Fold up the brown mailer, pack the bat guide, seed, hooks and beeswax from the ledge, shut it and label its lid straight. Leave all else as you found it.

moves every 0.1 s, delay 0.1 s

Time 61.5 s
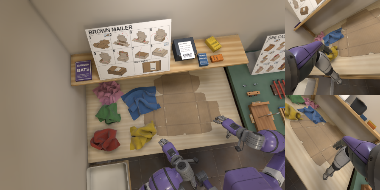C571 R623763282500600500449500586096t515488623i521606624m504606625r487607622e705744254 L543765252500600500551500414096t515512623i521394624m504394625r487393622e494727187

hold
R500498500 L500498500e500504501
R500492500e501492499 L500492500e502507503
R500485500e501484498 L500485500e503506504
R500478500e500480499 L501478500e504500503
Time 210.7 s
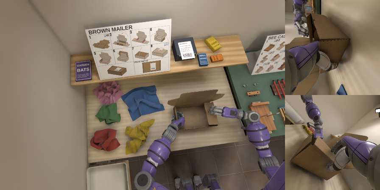C571 R621779312437571532424435497049t515515624i521579626m504579625r487580622e687770231 L561796309484566574402495483005t517462623i521442625m504442625r487442621e507742210

R500502500500500496500t500502500i500498500m500499500r500498500 L500502500
R501505500500500492500t500505500i500497500r500494500 L500502500501501501500
R502506500500500490500t500507499i500496500m500498500 L501502500
R502507500500500489500t500508499i500496500m500498500r500495500 L501502500501502501500
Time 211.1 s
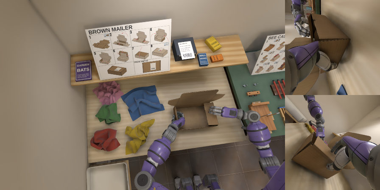C571 R621781312443575532420440497045t515517625i521578626m504578625r487576622e688769231 L561796309484565574402494483005t517462623i521442625m504442625r487442621e507742210

R498506500500500487500t500507499i500495499m500497500r500497500 L501502500501502501500
R496506500501500484500r500497500
R494505499501500484500t500505500i500496500m500497500r500497500 L500502500501501500500
R495505500500500485500t500503500i500497500
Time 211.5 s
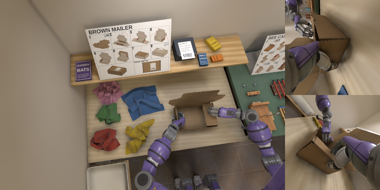C571 R621783312457584533411455496037t516522624i521574625m504576625r487572622e691766234 L561796309484565574401493485005t518462624i521442625m504442625r487442621e507742211

R495505500500500486500r500498500 L500504500
R494505500501500486500t499501500m500499500 L500505499
R494506500500500486500t499500500i500501500m500501500r500501500 L500506499
R494506501500500486500t500499500i500502500 L500508500
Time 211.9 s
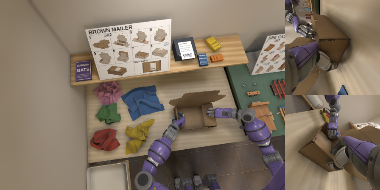C571 R620786312478592534402478496034t515524624i521572625m504574625r487569622e691763238 L561796309484565574401493484005t517463624i521443625m504442625r487442621e507742211

R494506502500500486500t501499500i500503500r500502500
R494507502501500486500i500501500m500497500
R496507502501500488500t500506499i500497500m500499500r500498500
R497507501502500489500t500512498i500493499m500497499
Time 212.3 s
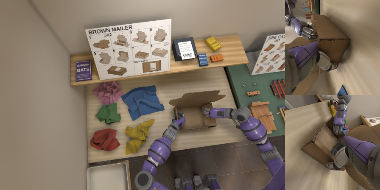C571 R619788312495594534400496496038t515521624i521575625m504574625r487571622e688760243 L561796309484565574401493484005t517463624i521443625m504442625r487442621e508742211

R498508501503500489500
R498508502503499490500t501511498i500494499m500498500r500499500
R499508502502499493500t501511498i500494499m500498500r500499500 Li500505498
R500508502502500497500t501512497i500494499m500497500r500498500
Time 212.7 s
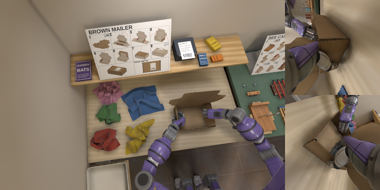C571 R618791312511592538401513496027t515527624i521569624m504571625r487569622e685759246 L561796309484565574401493485005t517463624i521443625m504442625r487442621e507742211

R500508501502500498500t501513497
R501508502502499498500t502514496i499495499m500497499r500498500 Lt502485494
R501509502501499498500t502515496i499494499m500497499
R502509502500500497500t503516495 Lt502484494
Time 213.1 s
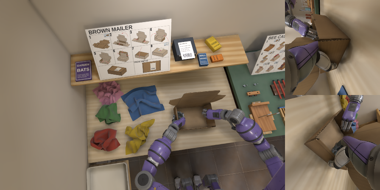C571 R619792313514590541402517496022t514530623i521566624m504568624r487567622e685759245 L561796309484565574401493485005t517463624i521443624m504442625r487442621e508742211

R502509502500500497500t503517495i500493499m500498500r500499500
R502510502t503517495i500492499m500498500
R504510502499499502500t503517495r500499500 Lm500502499
R505510503499498507500t503519494i500492498m500498499r500499500
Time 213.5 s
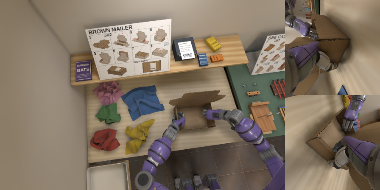C571 R619793313516589542402519496018t514532623i521565624m504565624r487566622e685759245 L561796309484565574401493484005t517463623i521443624m504442625r487442621e508742211

R505509503499498510500t503520494i500491498m500497500r500498500
R505509503499498510500t503519494i500490498
R503508503499499506500t504519493i500488497m500496499r500498500
R502509503t504520492i499486496m500495498r500498500
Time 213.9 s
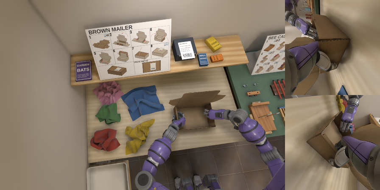C571 R621794313503591542400507493012t514536622i521564624m504564624r487564622e688761243 L561796309484565574401493485005t517463623i521443624m504442625r487442621e508742211

R501511503
R501514503t504521492i499485495m500494498
R500516503
R500516502t505524489r500499500
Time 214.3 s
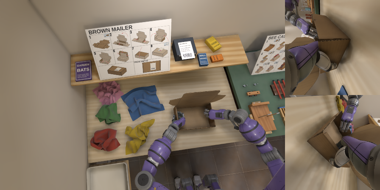C571 R621795313501591542400505493006t514538622i520559623m504560622r487562622e689761242 L561796309484565574401493485005t517463623i521443624m504442625r487442621e508742211

R500516502t505525488i500488496m500497499r500498500
R500517501t505526488
hold
Rt506527487i500487495m500496499 Lt502485494
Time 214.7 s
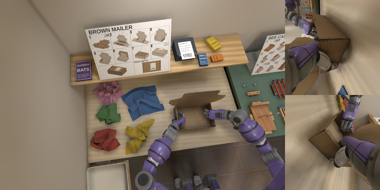C571 R621797314501591542400505493004t513540621i520558622m504559622r487560622e689762241 L561796309484565574401493485005t517463623i521443624m504442625r487442621e508742211

hold
Lt502484494
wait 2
R500511500t505522490i499490497m500498500
R501509500499499499500t504519492i499493498m500499500
R501509500504499501500t504516494i499494498m500500501
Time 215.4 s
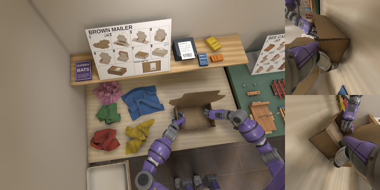C571 R621797314501591542400505493003t513540621i521558623m504559622r487560622e689762241 L561796309484565574401493485005t517463623i521443624m504442625r487442621e508742211

R501508501511500503500t504514495i500494498
R501507501514501504500t504512496i500495499m500500501
R501506502514501504500t503511496i500495499
R500505503515500504500t503510497i500496499m500499499r500497499
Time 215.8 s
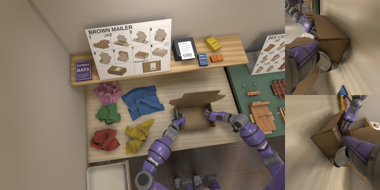C571 R622797314498583556400501494005t514540621i521559623m504561624r487561622e692764236 L561796309484565574401493485005t517463623i521443624m504442625r487442621e508742211

R500504504515500504500t503509497
R501503504515501504500t502510497i500494499m500497499
R501504503515501504500m500498500
R502509502511500503500t497511496i499495499
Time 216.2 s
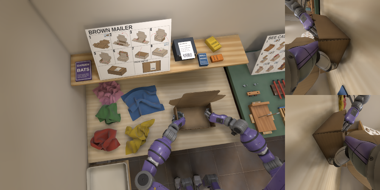C571 R621796315494570571400496495005t518539622i521558624m504560624r487560622e695768229 L561796309484565574401493484005t517463623i521443624m504442625r487442621e508742211

R502514501t499512496
R502517501t499513496
R502518501
R502519501
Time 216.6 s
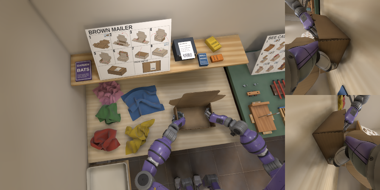C571 R621796315493568573400494496005t518538623i520558624m504560624r487560622e695769227 L561796309484565574401493484005t517463623i521443624m504442625r487442621e508742211

R502519501
R502519501
R502518501506498499500
R502517501506498496500
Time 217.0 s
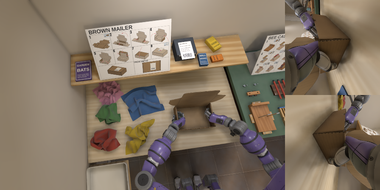C571 R621796315494568573400495496005t516538623i520558624m504560624r487560622e694769227 L561796309484565574401493484005t517463623i521443624m504442625r487442621e508742211

R501515501507497493500
R501513501507498493500 Lt503484494
R501511501506499495500
R501511501506499497500
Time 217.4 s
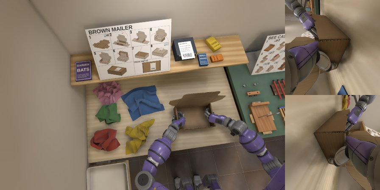C571 R621796315498568573400502495005t517539623i520559624m504560624r487560622e694769228 L561796309484565574401493484005t517463623i521443624m504442625r487442621e508742211

Ri500494498
hold
Lt502484494
R501511501504500500500
R501513502504500504500 L500510501502503495500
R502515503504499508500t500510496i500495498 L499512504503503490500t502485495i500504499
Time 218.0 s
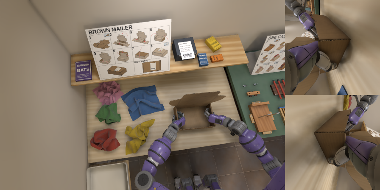C571 R621796315499567574400504494005t517539623i521559624m504560624r487560622e693769228 L561796309484565574401493484005t517463623i521443624m504442625r487442621e508742211

R502515503504499506500t500505499i500498500m500499500r500499500 L497512505503502491500t501492498i500501500m500500499
Rt500501499i500501500m500501500r500501500 Lt500498500i500498501m500499501
R502516503505498501500t500500499i500503500m500502500 Lt499500499i500497500m500498500r500499500
Rt500500499i500503500m500503500r500502500 Lt499501500i500497500m500498501r500498500
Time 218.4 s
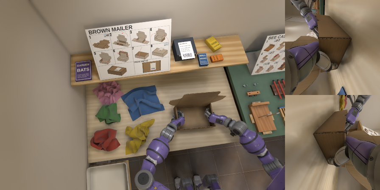C571 R621796315495567574400497496007t517537624i521558624m504560624r487560622e694769228 L561796310490565575401501486007t519465624i521443625m504442624r487442621e507738214

Rt500499500i500504500m500503500r500503500 L499514499t499501499i500497500m500497500r500497500
Rt500498500i500504500m500504500r500505500 Lt500503500i500496500m500496500r500496500
Rt499491501i500506501m500505501r500507500 Lt498508500i500492500m500492500r500492500
Rt498489501 Lt498508501i500493501r500493501
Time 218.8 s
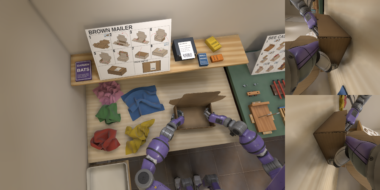C571 R621796316495567574400496496013t517535623i521563624m504563624r487563622e693769228 L561796311490565575401500486012t518466623i521440625m504439625r487439621e507738214

Rt499492501m500503501
Ri500502500
Ri500501500 Lt499501500i500499500r500499500
R505516502
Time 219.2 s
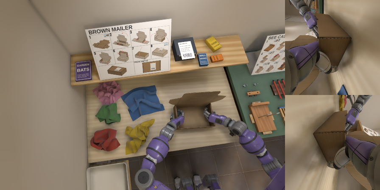C571 R620796316495567574400497497028t515525624i521568625m504568625r487569622e693769227 L560796312489565575401500486027t516474624i521432626m504432625r487432622e507738214

Rt500501500 L502514494
Rt500499500i500502500m500502500r500502500 Lt500501500i500499500m500499500r500499500
R505509501t500497500i500503500m500503500r500503500 L502508493t500504500i500497500m500496500r500497500
R505500501504497500500t500499500i500502500m500502500r500501500 L502498493t500502500i500499500m500499500r500499500
R505491499499496500500t500494500i500506500m500506500r500506500 L503490490497502495500t500506500i500494500m500494500r500494500
R505484495492496500500t500494500i500506500m500506500e509490509 L504482488490503496500t500506500i500494500m500494500r500494500
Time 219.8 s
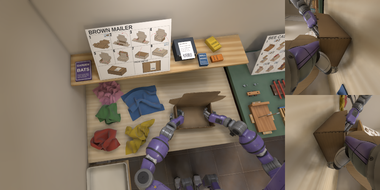C571 R621796316496568574400498497032t515523624i521570625m504570625r487571622e694769227 L560796311489566574401500485032t515477624i521430625m504430625r487429622e506738214

R503480492486496500500 L505478489486504498500
R502480492483497499500 L502479491483503498500
R501481494482498499500 L499482494482502498500
R501482494481499499500 L499481495481501498500
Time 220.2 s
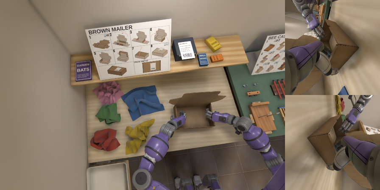C571 R622790313495578562400499493043t515518624i521576625m504576625r487576622e696764234 L561789307493578562401501487043t515482624i521424625m504424625r487424622e504731215

R502481495481499498500 L499481496481501499500
R502480496481499498500 L498481496481501499500
R503483498481499498500 L497484497481501499500
R506486498481499498500 L495486497481501499500
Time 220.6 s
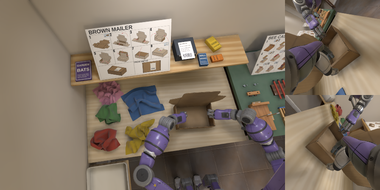C571 R623781309496593536400499492044t515517624i521576625m504576625r487576622e693757244 L561781303497593536401501489044t515482624i521424625m504424625r487423622e506727221

R511492498481499498500 L490491497481501499500
R515497499481500498500 L484497496481500499500
R512505500487500499500 L487505497487500499500
R506513500 L494513499
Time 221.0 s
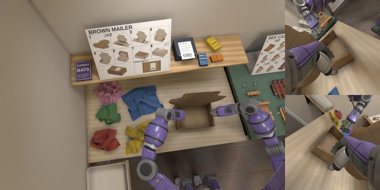C571 R627777307499600508400500491044t515517624i521576625m504576625r487576622e690751251 L557777300499600508400500491044t515482624i521424625m504424625r487423622e511724228

R502516499 L499515499
R501514499 L500511500
R501514500500500499500 L499506500
R501518500
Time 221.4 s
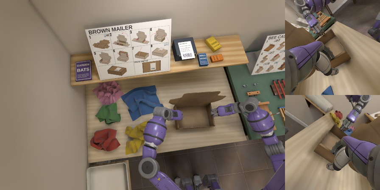C571 R629781307498600504400499490043t515517624i521576625m504576625r487576622e689752251 L555781300500600504400500491043t515482624i521424625m504424625r487423622e512726229

R502520500
R502521500i500502502 Lm500500501
R500501502500500500500i501503503m500502501 L500501502500500500500
Ri501504503
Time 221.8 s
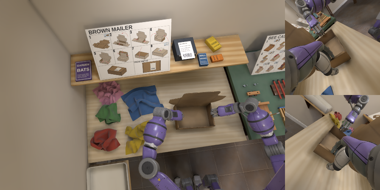C571 R628781307496600504401496490042t515517624i521574623m504575624r487576622e689752251 L555781300500600505400501491044t515482624i521424625m504424624r487423622e512726229

Ri501504502 Lm500499501
Ri500501500 Lm500498502
Ri499501500
hold
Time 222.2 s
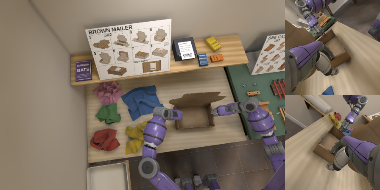C571 R628781308495600503401495490044t515517624i522576626m504577625r487576622e689752251 L555781300500600505400501491043t515482624i521424625m504424625r487423622e512726229

R500504500 L499501501
R500506500 L498499501
L497500502m500498500
Ri500502500 L497502502
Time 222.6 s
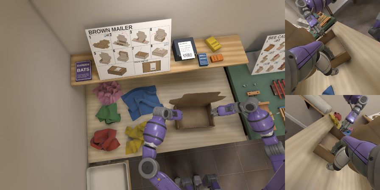C571 R628781307495600504401496490044t515517624i521576626m504577625r487576622e689752251 L555780300500600505400501491044t515482624i521424625m504423626r487423622e512726229

L498505501m500500499
L499508501m500501499
L499511501
L499514500
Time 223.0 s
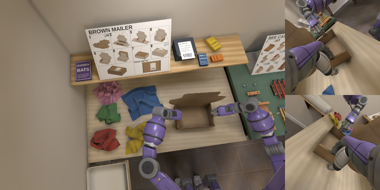C571 R628781307495600504401495490044t515517624i521576625m504577625r487576622e689752251 L555781301501600505400502491044t515483624i521425625m504423625r487423622e512726229

L498515500
L498516500i500498501
L497517500
L497516500
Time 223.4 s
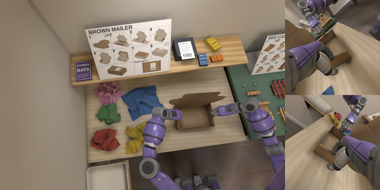C571 R628781307495600504401495490044t515517624i521577625m504577625r487576622e689752250 L555781301503600505400504491043t515483624i521425624m504424625r487423622e513727229

L497512500
L497507500i499497502
R500501501 L498501500
R500496501i500502500 L499495501
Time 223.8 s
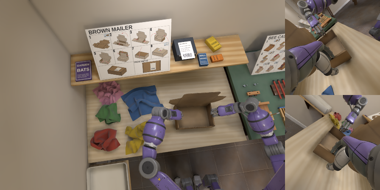C571 R628781307495600504401495490044t515517624i521576625m504577625r487576622e689752250 L555781301502600505400503491044t515483624i521423626m504423625r487423622e513727229

R495490502502503498500 L508486507504497503500
R489486503505507498500i500499500 L519476514509493503500i500501499
R485485504507508498500 L518479512508493502500
R484486505507509498500 L509490506
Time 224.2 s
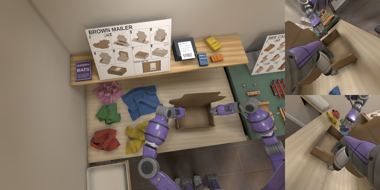C571 R625777308498600508400498496044t515517624i521577625m504577625r487576622e689751251 L559774305498599512401500485044t515483624i520423626m504424625r487423622e512725230

R488490504505507499500
R494495501
hold
hold
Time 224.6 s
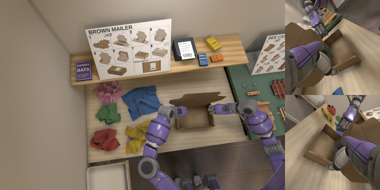C571 R621773310500599514400500504044t515517624i521576626m504577625r487576622e687751252 L560773306498599513401500483044t515483624i520423625m504424625r487423622e512724230

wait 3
R501501499 L499501500
hold
hold
R507504495497497499500
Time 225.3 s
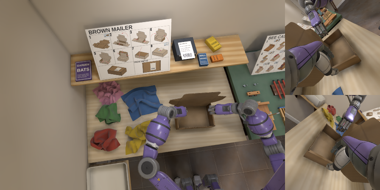C571 R622773310500599514400500504044t515517624i521576626m504577625r487576622e688751251 L560773306498599513401500483044t515483624i520423625m504424625r487423622e512724230

R513509491494494499500
R514514493493493500500
R511516498493494500500
R507514500496496500500
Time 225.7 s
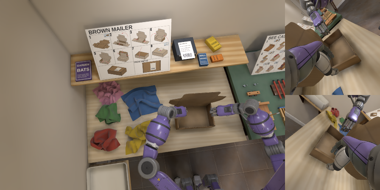C571 R626776307500600507400500497044t515517624i521576626m504577625r487576622e689751251 L560773306498599513401500483044t515483624i520423625m504424625r487423622e512724230

R502511500
R500509500
R500508500
R501511500
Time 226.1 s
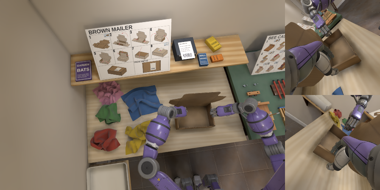C571 R627781307500600504400500493044t515517624i521576626m504576625r487576622e689752251 L560773306498599513401500483044t515483624i520423625m504424625r487423622e512724230

R501513500
R501514500499500498500
R502515500
R502515500i500502501m500503502
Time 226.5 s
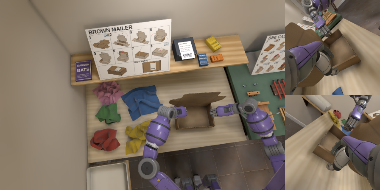C571 R627781307498600505400498493042t515517624i521575625m504575624r487576622e689752250 L560773305498599513401500483044t515483624i520423625m504424625r487423622e512724230

Ri500503501
R503510500m500504503
R503504500
R502498500i500503501
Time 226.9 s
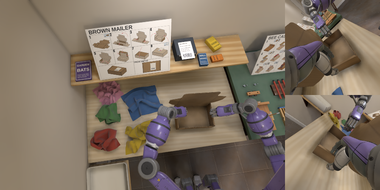C571 R627781307497600504400497493043t515517624i521575625m504575624r487576622e689752250 L560773305498599513401500483044t515483624i520423625m504424625r487423622e512724230

R500492500
R494487502503503498500i501500500m500503502
R489485504506506499500i500499499m500499499
R486486505507507500500i500498499
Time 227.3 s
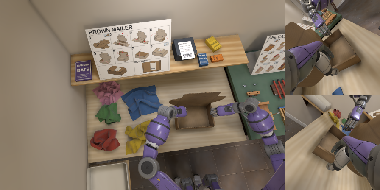C571 R627778307500600505400500495046t515517624i521578626m504579627r487576622e689751251 L560773306498599513401500483044t515483624i520423625m504424625r487423622e512724230

R486487506507507500500
R491492504504504500500m500499499
hold
hold
